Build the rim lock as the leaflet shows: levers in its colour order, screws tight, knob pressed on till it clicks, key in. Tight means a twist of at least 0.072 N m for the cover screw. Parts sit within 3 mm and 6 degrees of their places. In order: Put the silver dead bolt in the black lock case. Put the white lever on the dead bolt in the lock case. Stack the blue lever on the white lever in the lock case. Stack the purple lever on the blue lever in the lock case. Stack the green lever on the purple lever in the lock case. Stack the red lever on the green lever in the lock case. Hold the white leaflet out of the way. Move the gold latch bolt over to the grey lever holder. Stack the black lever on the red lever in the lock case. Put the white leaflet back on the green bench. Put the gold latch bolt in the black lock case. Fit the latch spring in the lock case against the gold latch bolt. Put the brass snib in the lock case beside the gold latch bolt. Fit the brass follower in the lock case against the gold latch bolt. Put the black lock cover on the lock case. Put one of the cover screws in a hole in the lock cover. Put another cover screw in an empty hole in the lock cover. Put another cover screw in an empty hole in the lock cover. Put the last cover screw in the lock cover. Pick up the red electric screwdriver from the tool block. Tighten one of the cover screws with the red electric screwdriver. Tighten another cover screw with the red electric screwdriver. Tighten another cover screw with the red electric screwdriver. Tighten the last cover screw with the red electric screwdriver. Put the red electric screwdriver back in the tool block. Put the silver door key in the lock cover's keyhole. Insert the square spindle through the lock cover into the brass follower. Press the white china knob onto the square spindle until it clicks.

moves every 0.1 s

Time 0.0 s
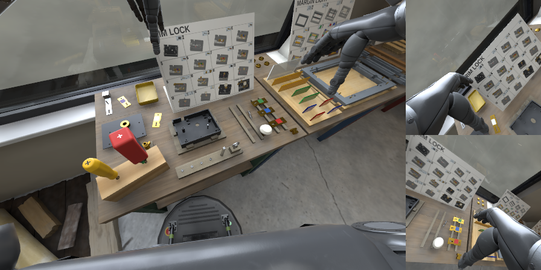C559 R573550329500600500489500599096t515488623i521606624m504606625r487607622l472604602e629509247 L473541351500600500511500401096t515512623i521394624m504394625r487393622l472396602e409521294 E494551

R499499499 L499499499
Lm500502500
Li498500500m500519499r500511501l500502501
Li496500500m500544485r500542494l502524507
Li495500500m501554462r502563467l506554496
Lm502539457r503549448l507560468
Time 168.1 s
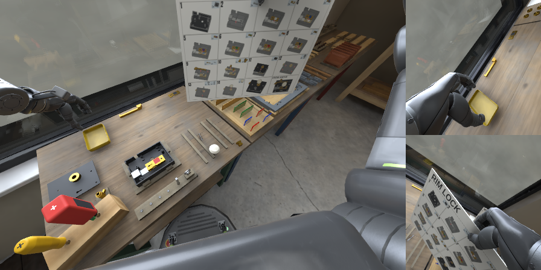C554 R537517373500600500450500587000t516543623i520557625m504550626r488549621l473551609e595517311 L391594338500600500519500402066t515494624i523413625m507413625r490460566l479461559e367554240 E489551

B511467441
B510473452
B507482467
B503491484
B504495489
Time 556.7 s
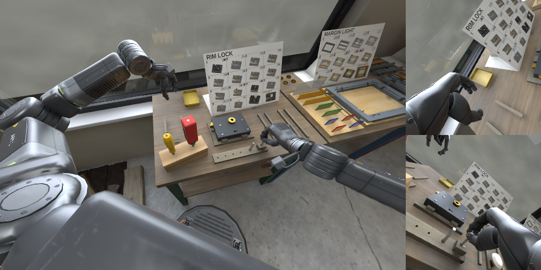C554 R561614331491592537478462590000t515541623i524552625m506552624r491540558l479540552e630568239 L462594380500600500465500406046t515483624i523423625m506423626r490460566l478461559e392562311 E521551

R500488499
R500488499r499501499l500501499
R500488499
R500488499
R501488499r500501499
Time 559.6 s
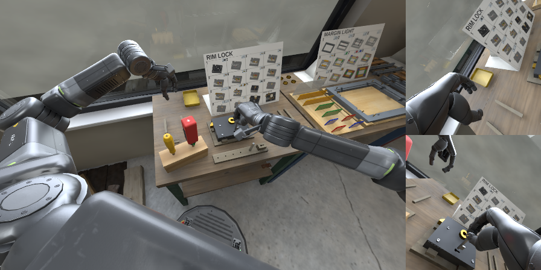C554 R534605348488592537474461588000t515541623i523552625m507552625r490543556l478542551e615567267 L462594380500600500465500406046t515483624i523423625m506423626r490460566l478461559e392562311 E521551

hold
R500500499
hold
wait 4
R501500498501500501500
R502502497503500501500
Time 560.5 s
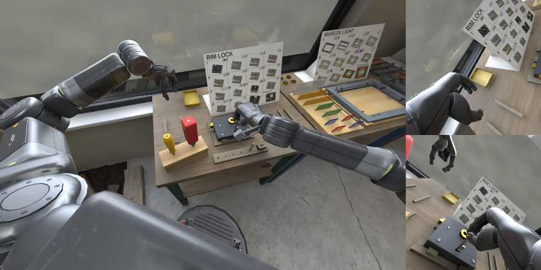C554 R534606348488592538475460588000t515541623i523552625m507552625r490543556l478542551e615568267 L462594380500600500465500406046t515483624i523423625m506423626r490460566l478461559e392562311 E521551

R502504497504501501500
R501504497e501504497
R500502498501500501500
R500501499
R501501500
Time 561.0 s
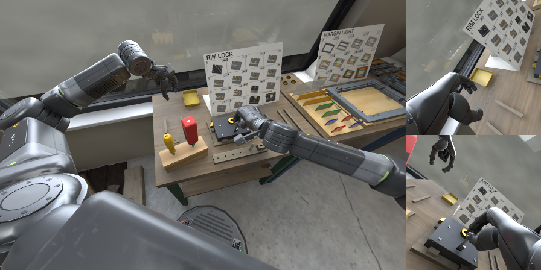C554 R534608347487590541476457587000t515541623i523552625m507552625r490543556l478542551e615571266 L462595380500600500465500406046t515483624i523423625m506423626r490460566l478461559e392562311 E521551

R501501500t502509497i499494497m499495497
R501501499
R500501499
hold
R500500499
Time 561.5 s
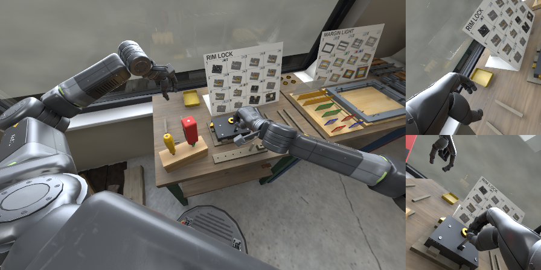C554 R535609348487590541476457587000t515541623i524552625m506552625r490543556l478542551e615571266 L462595380500600500465500406046t515483624i523423625m506423626r490460566l478461559e392562311 E521551

R501501499
R501501499
R501501499
R501503499
R501499499
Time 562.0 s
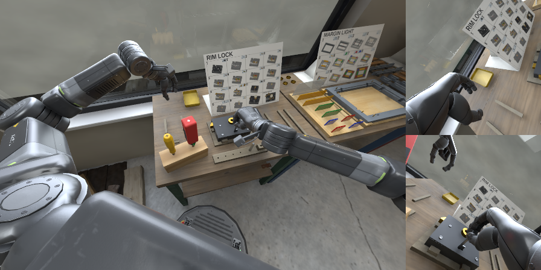C554 R535609348487590541476457587000t515541623i524552625m506553625r490543556l478542551e615572266 L462595380500600500465500406046t515483624i523423625m506423626r490460566l478461559e392562311 E521551

hold
hold
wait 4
R500498499
hold
R500498498
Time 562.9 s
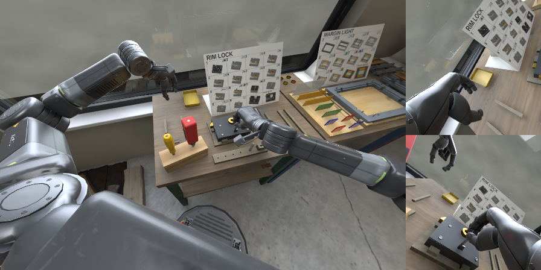C554 R535609348487590541476457587000t515541623i524552625m506552625r490543556l478542551e615572265 L462595380500600500465500406046t515483624i523423625m506423626r490460566l478461559e392562311 E521551

hold
R501499498
hold
R501500499
R500501499
hold
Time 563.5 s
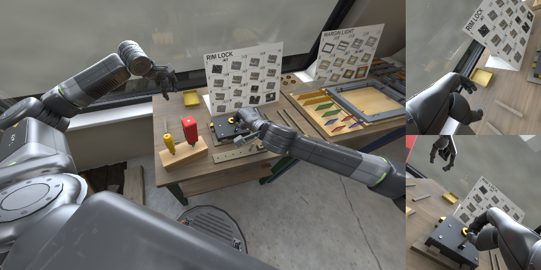C554 R535609348487590541476457587000t515541623i524552625m506552625r490543556l478542551e615572265 L462595380500600500465500406046t515483624i523423625m506423626r490460566l478461559e392562311 E521551

R501501499
R501503499
R501504499
R501499499
hold
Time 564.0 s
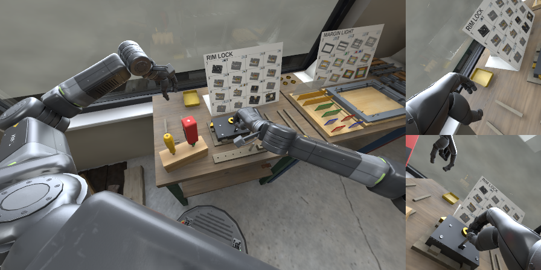C554 R535610348487590541476457587000t515541623i524552625m506552625r490543556l478542551e615572265 L462595381500600500465500406046t515483624i523423625m506423626r490460566l478461559e392562311 E521551

hold
R500499499
hold
hold
L500498499497501498500
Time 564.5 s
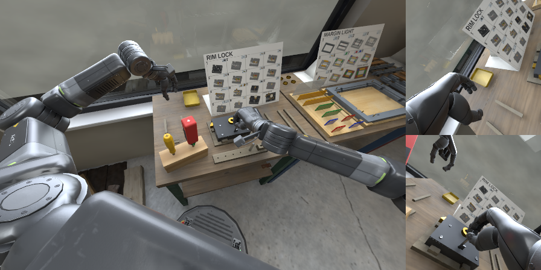C554 R535609348487590541476457587000t515541623i524552625m506552625r490543556l478542551e615572265 L462595380500600500465500406046t515483624i523423625m506423626r490460566l478461559e392562311 E521551

L500498500493503495500
L500498501492504494500
L500499500493503494500
L500498499495502496500
L500499499498501499500
